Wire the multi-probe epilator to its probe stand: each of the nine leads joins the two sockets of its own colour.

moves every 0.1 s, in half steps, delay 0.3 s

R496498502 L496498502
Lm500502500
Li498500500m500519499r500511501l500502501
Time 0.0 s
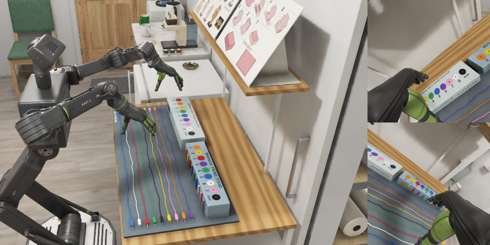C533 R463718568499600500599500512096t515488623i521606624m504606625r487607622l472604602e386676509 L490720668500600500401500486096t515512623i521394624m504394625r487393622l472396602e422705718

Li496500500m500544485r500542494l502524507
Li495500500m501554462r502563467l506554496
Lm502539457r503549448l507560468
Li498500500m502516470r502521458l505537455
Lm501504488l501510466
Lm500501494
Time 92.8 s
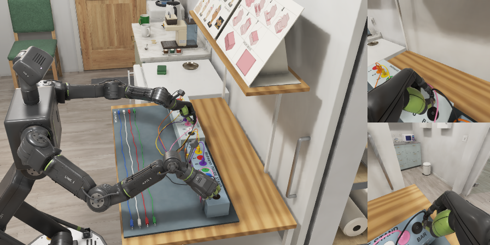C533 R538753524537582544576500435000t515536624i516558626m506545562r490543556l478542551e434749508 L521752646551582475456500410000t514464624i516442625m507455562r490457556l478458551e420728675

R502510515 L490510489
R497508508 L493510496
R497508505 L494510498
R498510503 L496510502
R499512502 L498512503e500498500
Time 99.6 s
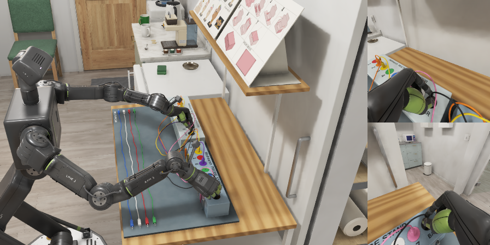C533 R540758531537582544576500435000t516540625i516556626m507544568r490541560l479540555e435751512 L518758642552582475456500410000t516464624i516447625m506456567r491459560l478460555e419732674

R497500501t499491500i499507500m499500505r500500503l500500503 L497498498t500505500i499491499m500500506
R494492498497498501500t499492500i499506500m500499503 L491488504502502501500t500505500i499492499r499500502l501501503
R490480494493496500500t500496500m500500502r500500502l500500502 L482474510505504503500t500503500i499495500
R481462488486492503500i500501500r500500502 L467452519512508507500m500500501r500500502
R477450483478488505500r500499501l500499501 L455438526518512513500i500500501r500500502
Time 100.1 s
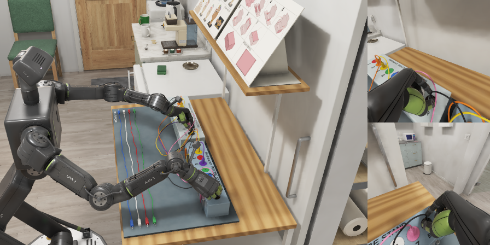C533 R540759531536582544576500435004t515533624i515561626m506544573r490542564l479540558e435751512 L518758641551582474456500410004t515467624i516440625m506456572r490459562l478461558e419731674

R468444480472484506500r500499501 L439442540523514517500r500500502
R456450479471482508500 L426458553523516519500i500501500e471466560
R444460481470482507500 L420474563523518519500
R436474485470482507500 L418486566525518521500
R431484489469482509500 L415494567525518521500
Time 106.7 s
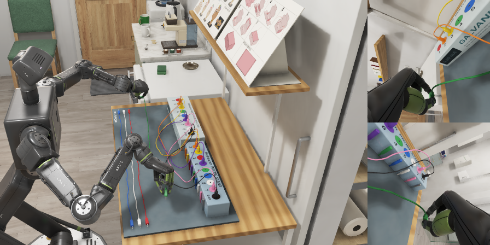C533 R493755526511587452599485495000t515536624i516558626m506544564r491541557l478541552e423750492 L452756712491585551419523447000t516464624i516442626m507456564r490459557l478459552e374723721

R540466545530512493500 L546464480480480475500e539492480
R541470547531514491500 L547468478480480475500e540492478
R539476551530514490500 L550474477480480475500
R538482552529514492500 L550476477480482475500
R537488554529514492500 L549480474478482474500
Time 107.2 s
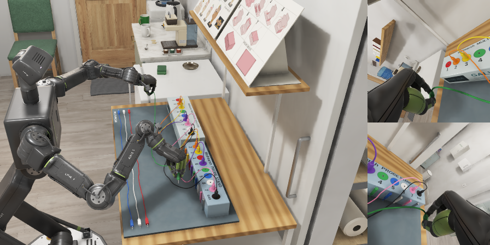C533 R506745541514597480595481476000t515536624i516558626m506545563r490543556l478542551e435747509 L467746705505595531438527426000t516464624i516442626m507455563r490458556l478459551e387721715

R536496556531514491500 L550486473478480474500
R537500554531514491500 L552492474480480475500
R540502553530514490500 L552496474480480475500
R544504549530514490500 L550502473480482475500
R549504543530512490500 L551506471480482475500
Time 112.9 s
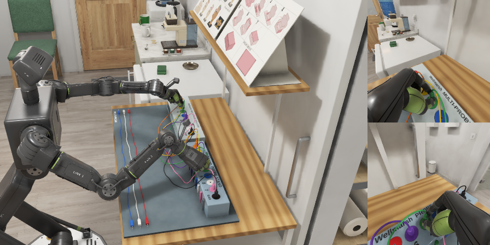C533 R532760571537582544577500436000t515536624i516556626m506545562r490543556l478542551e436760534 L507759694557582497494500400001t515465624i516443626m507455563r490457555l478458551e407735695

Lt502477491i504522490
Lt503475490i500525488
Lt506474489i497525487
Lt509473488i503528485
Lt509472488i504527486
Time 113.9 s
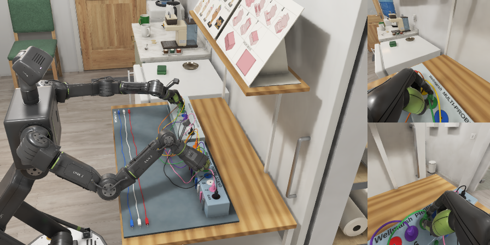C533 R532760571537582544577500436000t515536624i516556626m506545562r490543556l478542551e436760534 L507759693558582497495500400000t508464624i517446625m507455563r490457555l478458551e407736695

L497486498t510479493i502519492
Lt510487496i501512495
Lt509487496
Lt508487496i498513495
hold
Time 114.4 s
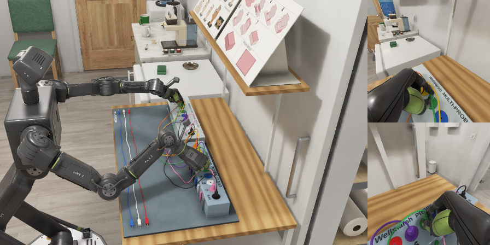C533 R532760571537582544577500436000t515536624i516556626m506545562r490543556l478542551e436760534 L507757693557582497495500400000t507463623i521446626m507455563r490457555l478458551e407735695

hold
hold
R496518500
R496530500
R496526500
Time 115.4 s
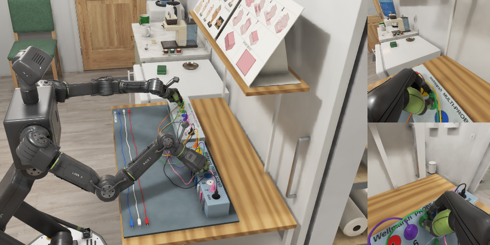C533 R531762571538581544577499436000t516536624i516557626m506545562r490543556l478542551e435762534 L507757694557582497495500400000t511464624i516444626m507455563r490457555l478458551e407735695

R497502501t500508497i501493496m500498507r500498506l500499503
R497502501t500498500i500503499m500499507l501497506
R497490501t500497500i500504500m500499508l501498507
R497476501t500497500m500500505r500500502
R497466501t500498500m500499503r500500502
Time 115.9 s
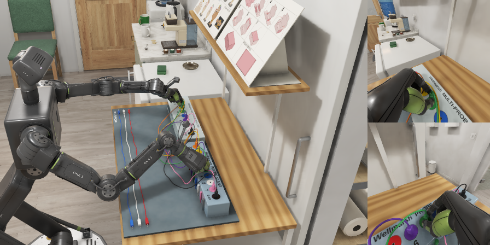C533 R531762571537582544577500436000t515536624i516558625m506544567r490541560l478540553e435761534 L507757693557582497495500400000t511464624i516444626m507455563r490457555l478458551e407735695

R497468501m500500502r500500502e511480498
R498480499r500500502
Rr500500502
R498498499
Rr500500501
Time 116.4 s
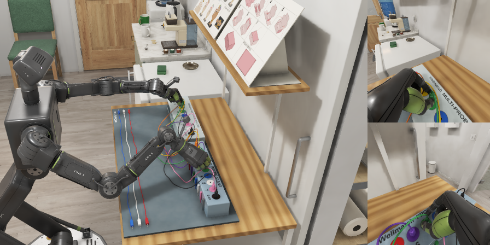C533 R531756572537582544577500436005t515532624i516561626m506543574r490541564l479539559e437758534 L507757694557582497495500400000t511464624i516444626m507455563r490457555l478458551e407735695

Rt500504500i500495500
hold
Rt500504500i501494500
Rt500504500i501494500
Rt500504500i501494499
Rt500504500
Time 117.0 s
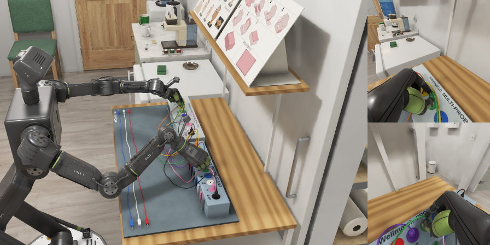C533 R532756572537582544577500436000t515536624i516557626m506543574r490540566l479539559e437757534 L507757694557582497495500400000t511464624i516444626m507455563r490457555l478458551e407735695

Rt500501500i500496499
Rt500504498i501493498m500500498r500500499l500501499
R497500501t500505498i501492498m500500497r500500497l500500498
R497514501m500500497l500500497
R497526501m500500497r500500497
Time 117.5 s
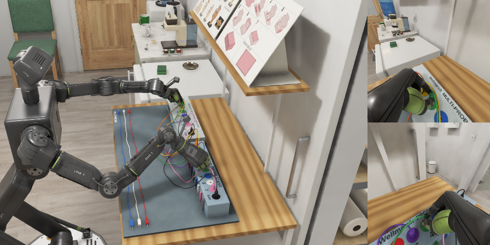C533 R531756572537582544577500436000t515538625i516554626m506543574r490540566l479539559e437757534 L507757693557582497495500400000t511464624i516444626m507455563r490457555l478458551e407735695

R499534502m500500497r500501498l501501498
R503536502i501493498r500501498
R502536497t499506498m500500498l500501499
R498532492
R492528490r500500499l500500499
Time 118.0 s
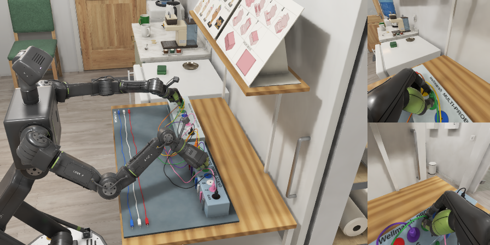C533 R532758572538581544577499436000t516537625i517552626m506543569r490541561l479540556e436759534 L506757694557582497495500400000t511464624i516444626m507455563r490457555l478458551e407735695

R489526491
R490514496
R493504500
R494502501
R494502498
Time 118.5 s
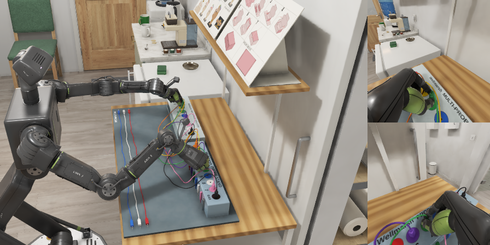C533 R532759572538581545577499436000t517537624i517552626m506543568r490541560l479540554e436760533 L507757694557582497495500400000t511464624i516444626m507455563r490457555l478458551e407735695

hold
hold
L497490498
L495482497502502501500e503488499
L492470497503504502500e506476502
L492460497506506506500e506476499
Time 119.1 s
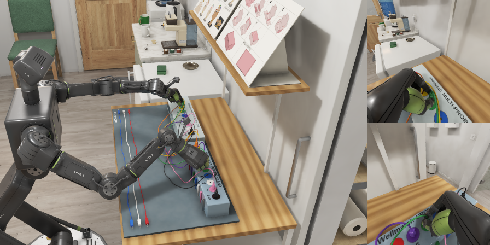C533 R532758572537582544577500436000t516538624i517553626m506543568r490541560l479540554e436759534 L507757694557582497495500400000t511464624i516444626m507455563r490457555l478458551e407735695

L489452498512512510500e508472498
L485448498518516516500
L474454500522520518500
L460464503523522519500
L451478507522522521500
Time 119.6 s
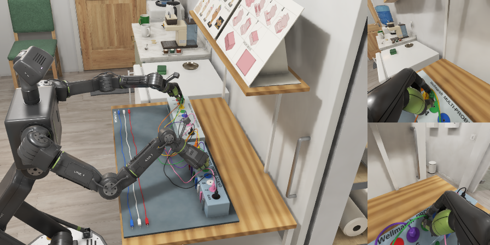C533 R532758572537582544577500436000t516538624i517553626m506543568r490541560l479540554e436759534 L505747693550587500486508401000t511464624i516444626m507455563r490457555l478458551e408728696

L448490507522522521500
L448498507523522519500
L446502506525522521500
L447506505524522522500
L447510505522522521500
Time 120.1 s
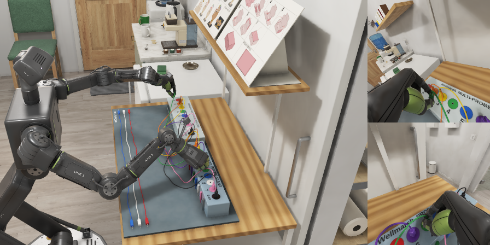C533 R532758572537582544577500436000t516538624i517553626m506543568r490541560l479540554e436759534 L493742695535593509465522409000t511464624i516444626m507455563r490457555l478458551e403724702

L448512507522522521500e470490526
L450512508524522522500
L450514508525524521500
L450518508523524519500
L451520509522522521500
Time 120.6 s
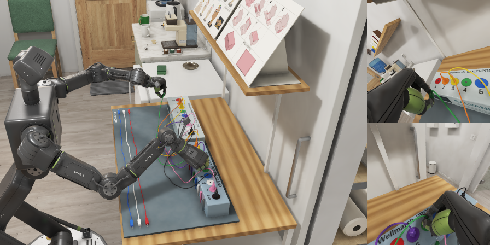C533 R532758572537582544577500436000t516538624i517553626m506543568r490541560l479540554e436759534 L479745698520595525442532425000t511464624i516444626m507455563r490457555l478458551e394723710

L454522509522522521500
L454526509524522522500
L455528512524522522500
L456530513524522522500
L459534512522522521500
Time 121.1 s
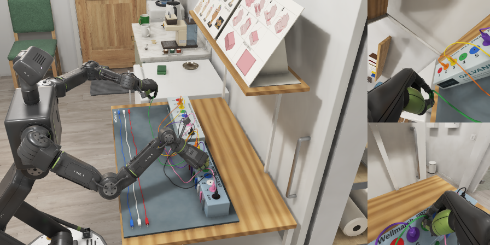C533 R532758572537582544577500436000t516538624i517553626m506543568r490541560l479540554e436759534 L466751702509590542422533447000t511464624i516444626m507455563r490457555l478458551e384723717

L461536509523522519500
L464538508523522519500
L469544509523522519500
L475548506522522521500e485506505
L482552503524522522500e493504503
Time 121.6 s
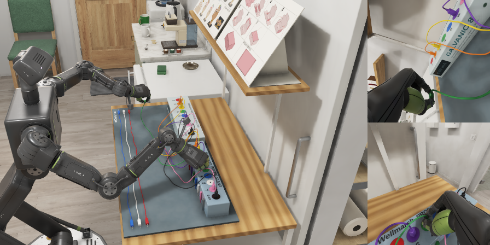C533 R532758572537582544577500436000t516538624i517553626m506543568r490541560l479540554e436759534 L454762706502578562406523474000t511464624i516444626m507455563r490457555l478458551e374725722

L488552500523522519500
L493550496522520518500
L496542495518518516500
R495504497 L498532496514514511500
L498522496509510508500
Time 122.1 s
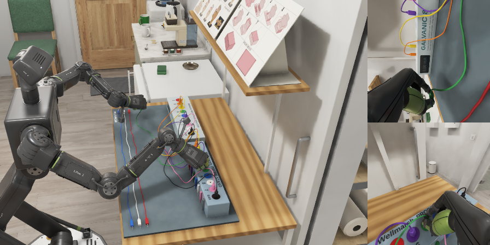C533 R532758572537582544577500436000t516538624i517553626m506543568r490541560l479540554e436759534 L450775708502564577400507497000t511464624i516443626m507455563r490457555l478458551e372727722

L498514496
L499508497502502501500
hold
hold
Lt503487497i502512496
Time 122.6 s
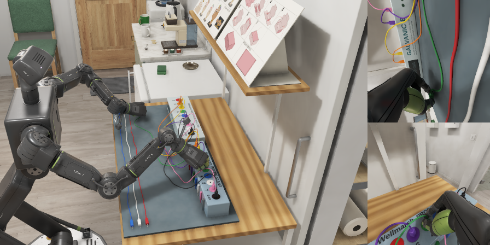C533 R532758572537582544577500436000t516538624i517553626m506543568r490541560l479540554e436759534 L450781708504558581400500505000t511464624i516443626m507455563r490457555l478458551e372729721

L498496499t501496499i501504499
Lt500501500i500499500
L498494499t500503500i499497500
L498490499497500501500t500504500i499495500
L498484499493500500500t502505499i499493499m500501505r500502504l500502503
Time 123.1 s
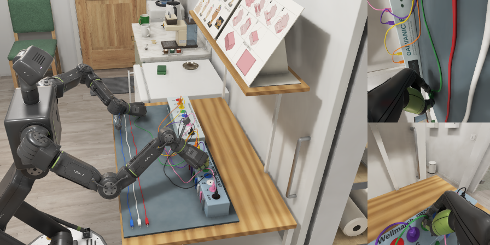C533 R532758572537582544577500436000t516538624i517553626m506543568r490541560l479540554e436759534 L450782708505558581400500506002t511466625i516443626m507455563r490457555l478458551e373729721

L500474500484500499500t503502500i499496500m500501504l501503505
L499464502476500501500t503500500i500498500m500501507r500502507l501502506
L498454503467500503500m500500504r500500504
L498452503463500503500t501499500m499499504r500500502l500500504
L501466503464500501500t501499500m500500502r500500502l500500502
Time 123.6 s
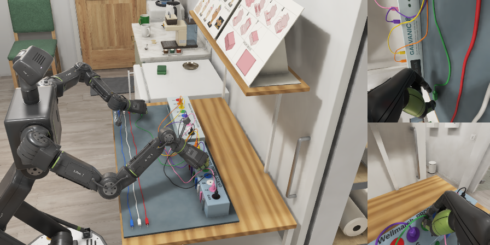C533 R532758572537582544577500436000t516538624i517553626m506543568r490541560l479540554e436759534 L451778708504565576400500506010t513471624i515436626m507456567r490459559l478460554e370728722

L501484503464500501500m500500502
L500498504468498501500m500500502r500500502l501500501
L499506502476498501500m500500502r500500502
L498506499487500501500
L497500498m500500501
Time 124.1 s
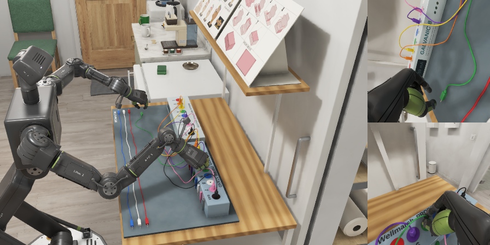C533 R532758572537582544577500436000t516538624i517553626m506543568r490541560l479540554e436759534 L451771708503586551400500506008t515469624i515436626m507456572r490459564l478461559e361722725

hold
hold
L498504496514494500500
L499508494528490501500e544502490
L501510491534488503500
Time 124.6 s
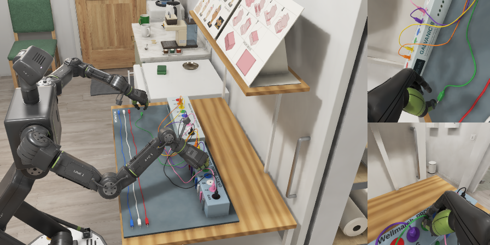C533 R532758572537582544577500436000t516538624i517553626m506543568r490541560l479540554e436759534 L451773708502590543400500505008t515469624i515437626m507456574r490459566l479461560e359722726

L503508492535488501500
L500510493535488501500
L499510494535488501500
L500510496535486501500
L500512496532488501500
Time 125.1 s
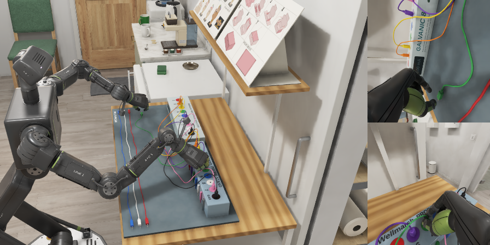C533 R532758572537582544577500436000t516538624i517553626m506543568r490541560l479540554e436759534 L451775708495574567400499494008t515469624i515437626m507456574r490459566l479461560e371725722

L500518496521492501500
L498522496
L497516498
L498508499
L498508499
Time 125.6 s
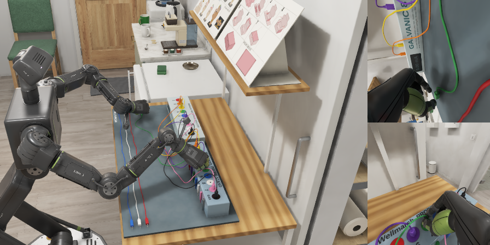C533 R532758572537582544577500436000t516538624i517553626m506543568r490541560l479540554e436759534 L451780708488557581401500485008t515469624i515437626m507456574r490459566l479461560e381729718

L497510498
L498508496
hold
Li500501499
hold
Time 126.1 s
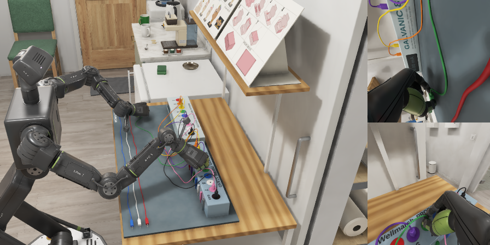C533 R532758572537582544577500436000t516538624i517553626m506543568r490541560l479540554e436759534 L451782708488557581401500485008t515469624i515437626m507456574r490459566l479461560e381731717

Lt501495500i501506500
L497500498i501504500
Lt501495500i501506500
Lt500495500i501508499
Lt500495500
Lt500497500i501509499
L494498498t501494498i502511497
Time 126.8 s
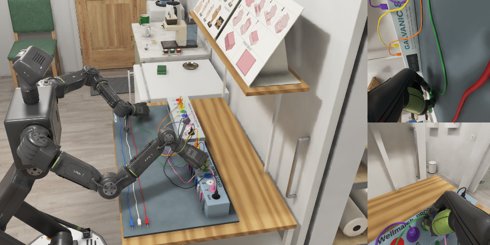C533 R532758572537582544577500436000t516538624i517553626m506543568r490541560l479540554e436759534 L451782708488557581401501486004t515466625i515438626m507456574r490459566l479461560e381731717

L494490498497498498500t502483493i504521492m500500497r500500498l500500498
L496478500493494493500t504473488i506529486r500500497e498486503
L500460500487490487500t503473488i504525488m500500497r500500497l501500497
L499448502483484482500t502482493i502516493m500500497r500500497
L497440501481480478500t502486495i502513495m500500497r500500497l501499498
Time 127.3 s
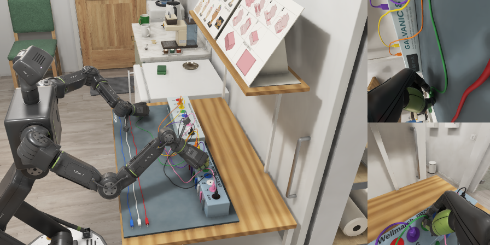C533 R532758572537582544577500436000t516538624i517553626m506543568r490541560l479540554e436759534 L451781708488558581401501485000t515464625i516442626m507456573r490459565l479461559e381730718

L501438498479480477500m500500497r500500497l500500498
L509438496479480477500m500500497r500500497l500500498
L519442493479478477500m500500497l500500498
L527448491479478477500m500500497r500499497l500499498
L532452490479480477500
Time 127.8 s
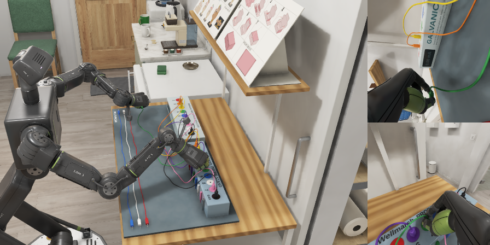C533 R532758572537582544577500436000t516538624i517553626m506543568r490541560l479540554e436759534 L451769708489572568406514470000t515463624i516442626m507456568r490459560l479460555e378726720

L535454486479480477500m500499498l500499498e526484488
L536456485480480475500e527488487
L537458486480480475500m500499498r500499499l500499499e528492485
L539462487479480477500
L540462485477480476500
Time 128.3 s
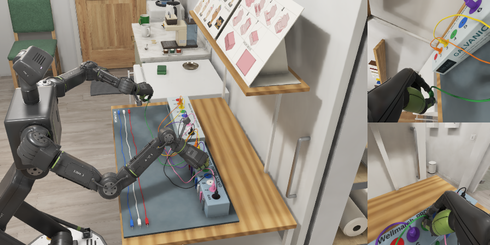C533 R532758572537582544577500436000t516538624i517553626m506543568r490541560l479540554e436759534 L460755705495587548420526446000t515463624i516442626m507455564r490459557l478459552e384722717

L541464483478480474500
L541470483480480475500
L542474482479480477500
L543478480479480477500
L546484480480480475500
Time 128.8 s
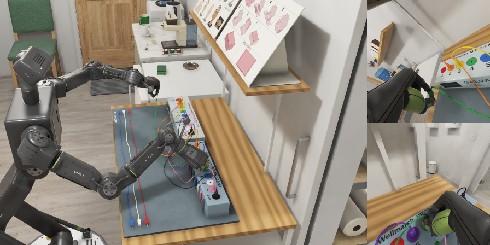C533 R532758572537582544577500436000t516538624i517553626m506543568r490541560l479540554e437759534 L471747701507595531436529428000t515463624i516442626m507454562r490458556l478458551e390721713

L546490480478478474500
L547496478478478474500
L547502478479480477500
L546508480479480477500t503485495i503515495r500499500
L543516485478480474500t503486495i502514495e524514473
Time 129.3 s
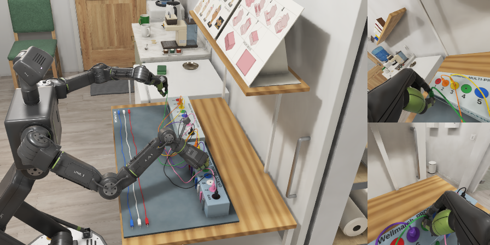C533 R532758572537582544577500436000t516538624i517553626m506543568r490541560l479540554e437759534 L484742696524596515458524413000t515463624i516442626m507454562r490458556l478458551e399723706

L536526487478480474500
L525532494480480475500
L514534497479480477500t502486495
L506528502482484479500
L503520502486488484500
